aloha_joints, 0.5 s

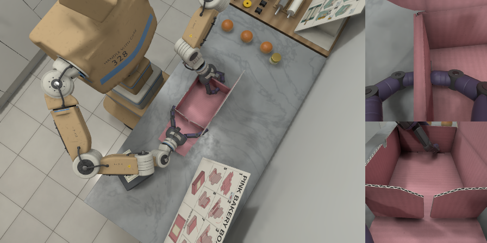R joints 65 42 -76 84 -35 34 138, 446 -84 45, 3 94 -34, 100 -3 0, 126, tips 0 -86 139, 0 90 135. L joints 107 0 -123 107 -70 -36 -74, 486 119 18, 69 5 -72, -3 -99 -10, 5, tips 0 12 128, 0 -10 129. Torso joints 453. Base. Camera 533 -279 1068, -10 16 -98, 84 55 0
[1.876, -0.005, -2.153, 1.873, -1.224, -0.622, -1.300, 0.04, 0.000, 0.012, 0.128, 0.000, -0.010, 0.129, 1.136, 0.733, -1.334, 1.466, -0.618, 0.599, 2.400, 1.00, 0.000, -0.086, 0.139, 0.000, 0.090, 0.135, 0.453, 0.000, 0.000, 0.000]

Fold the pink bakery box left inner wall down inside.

[1.835, -0.022, -2.186, 1.848, -1.208, -0.667, -1.298, 0.00, 0.000, 0.008, 0.127, 0.000, -0.003, 0.127, 1.138, 0.731, -1.335, 1.464, -0.619, 0.600, 2.401, 1.00, 0.000, -0.086, 0.140, 0.000, 0.089, 0.136, 0.453, 0.000, 0.000, 0.000]
